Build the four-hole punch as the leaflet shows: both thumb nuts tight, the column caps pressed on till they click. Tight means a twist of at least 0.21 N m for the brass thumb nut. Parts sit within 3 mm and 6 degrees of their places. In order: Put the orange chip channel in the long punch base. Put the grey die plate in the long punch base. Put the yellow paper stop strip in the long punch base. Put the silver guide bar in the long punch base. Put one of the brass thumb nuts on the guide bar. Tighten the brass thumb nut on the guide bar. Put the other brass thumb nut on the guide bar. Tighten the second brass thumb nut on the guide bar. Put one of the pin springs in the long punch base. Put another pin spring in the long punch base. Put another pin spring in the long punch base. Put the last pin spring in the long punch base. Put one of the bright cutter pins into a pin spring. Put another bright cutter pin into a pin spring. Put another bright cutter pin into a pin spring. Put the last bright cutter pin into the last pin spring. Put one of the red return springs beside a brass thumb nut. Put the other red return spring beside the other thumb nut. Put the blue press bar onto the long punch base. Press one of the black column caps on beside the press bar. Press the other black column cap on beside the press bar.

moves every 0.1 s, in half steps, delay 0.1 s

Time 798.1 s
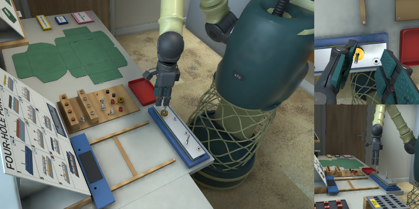C545 R519655420500600500484500599040e524525512

R419522539500478500500
R417526540500478500500
R419526541500478500500e451538548
R420526543500478500500e452540550
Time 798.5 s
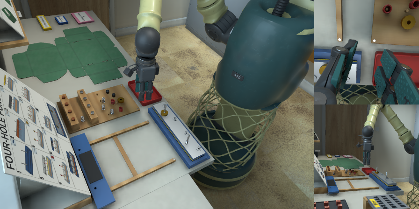C545 R501660429500600500468500595040e513531524

R419528541498478500500e455540547
R423530538498480502500e458540542
R438536533500484502500
R459542520500488502500
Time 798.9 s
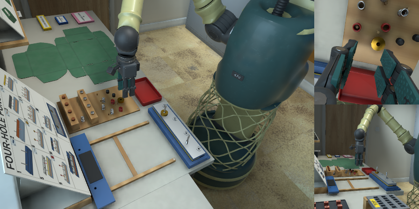C545 R484666437500600499453501588040e502541535

R479534509
R495516503
hold
hold
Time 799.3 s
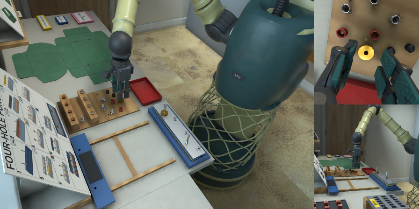C545 R480672440500600499450501586040e498545536

hold
R502522498500498500500
R502542498e484518483
R502544498
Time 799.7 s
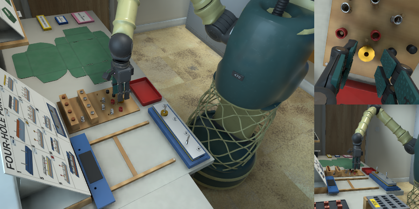C545 R480675439500600499449501586040e498545535

R502530500
R502514502
hold
R500500500
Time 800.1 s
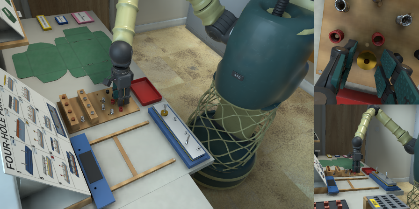C545 R480681439500600499449501586040e496548532

hold
R500500500500500500476
hold
hold
hold
